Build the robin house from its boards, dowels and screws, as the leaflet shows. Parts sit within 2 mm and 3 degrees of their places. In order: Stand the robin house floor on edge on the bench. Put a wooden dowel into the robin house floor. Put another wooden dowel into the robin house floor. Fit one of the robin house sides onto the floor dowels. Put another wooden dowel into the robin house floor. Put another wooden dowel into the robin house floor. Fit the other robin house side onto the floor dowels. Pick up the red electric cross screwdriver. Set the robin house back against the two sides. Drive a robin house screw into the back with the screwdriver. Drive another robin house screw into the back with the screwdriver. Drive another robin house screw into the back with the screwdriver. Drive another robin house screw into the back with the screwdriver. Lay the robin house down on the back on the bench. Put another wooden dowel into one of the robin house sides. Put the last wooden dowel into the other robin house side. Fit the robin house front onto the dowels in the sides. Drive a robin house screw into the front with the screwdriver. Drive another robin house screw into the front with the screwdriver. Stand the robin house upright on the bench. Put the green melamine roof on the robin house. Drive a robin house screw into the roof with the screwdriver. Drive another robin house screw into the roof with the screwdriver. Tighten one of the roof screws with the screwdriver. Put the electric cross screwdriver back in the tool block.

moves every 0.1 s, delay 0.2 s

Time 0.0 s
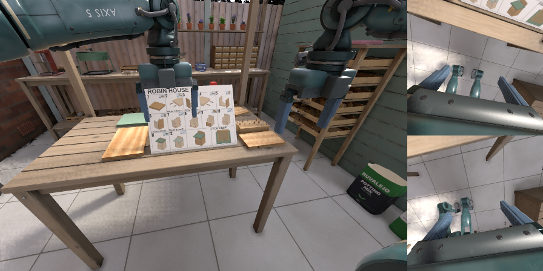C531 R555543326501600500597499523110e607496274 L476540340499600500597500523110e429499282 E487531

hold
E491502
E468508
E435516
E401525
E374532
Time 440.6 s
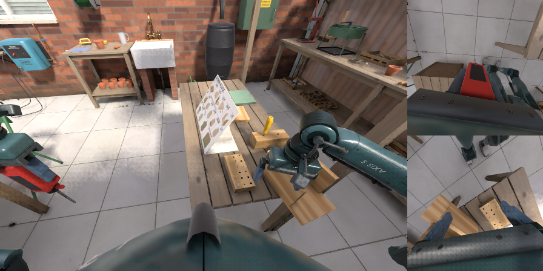C544 R551605305496600499401496516110e617570269 L397580297500600500600500501042e363540231 E500544

hold
hold
B500498498
B499493495
B497487490
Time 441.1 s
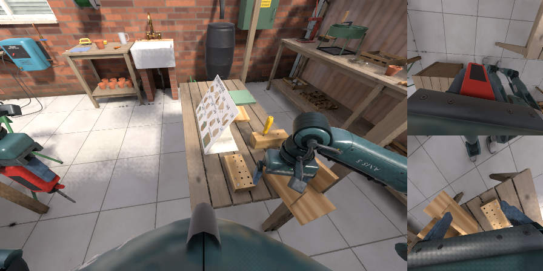C544 R551604305500600500401500513110e616567272 L397580297500600500600500501042e363540231 E500544

B495481485
B495476481
R501500499500499500500 B494471478
B493468475
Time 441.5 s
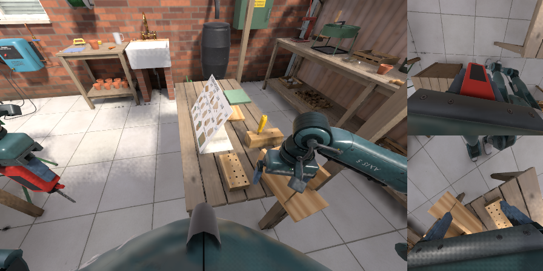C544 R551604305500600500401500513110e616567272 L397580297501600500600499501042e363540231 E500544

B492465473
B492464472
B492464472
B492465472
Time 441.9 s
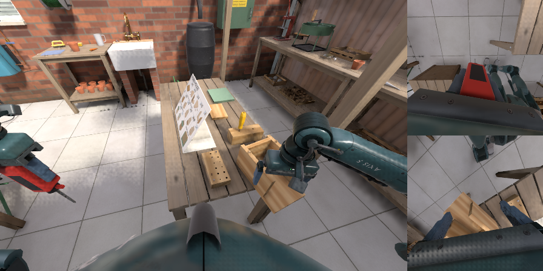C544 R551604304500600500401501512110e617567272 L397580297501600500600499501042e363540231 E500544

B492466473
R500500500 B493469476
B494473479
B495478483
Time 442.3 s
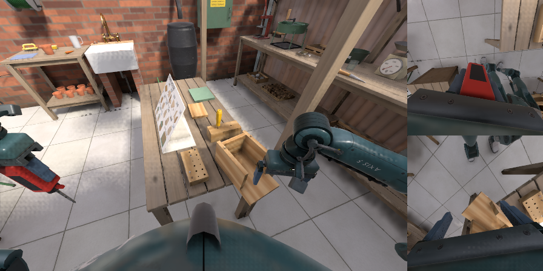C544 R551605304500600500401500512110e616567272 L397580297500600500600500501042e362540231 E500544

B497483487
B498489491
hold
B501497499
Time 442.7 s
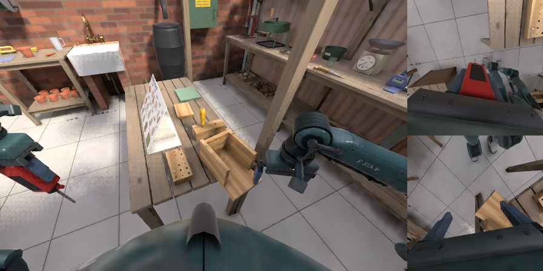C544 R551605305500600500401500512110e616567272 L397580297500600500600500501042e362540231 E500544

B503494501
B505489501
B508485502
B511480502
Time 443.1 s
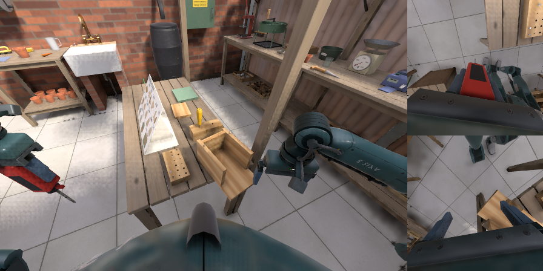C544 R551604305501600500401501512110e617567272 L398580297501600500600499501042e363541231 E500544

B513476503
B515473503
B516470503
B517467504
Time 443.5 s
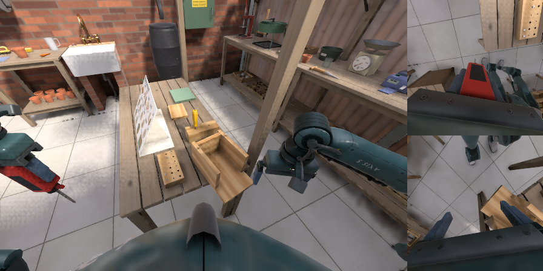C544 R551604305501600500401501512110e617567272 L398580297501600500600499501042e363541231 E500544

B519465504
B520463504
B520462504
B521461505
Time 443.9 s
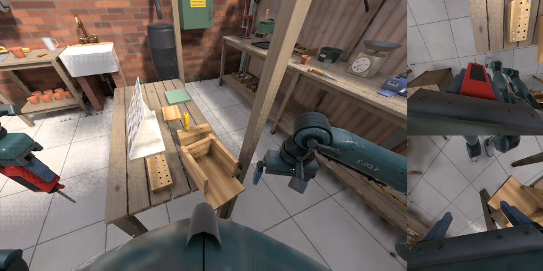C544 R551604305500600500401501512110e617567272 L397580297501600500600499501042e363541231 E500544

B521461505
B520462504
B520463504
B519465504
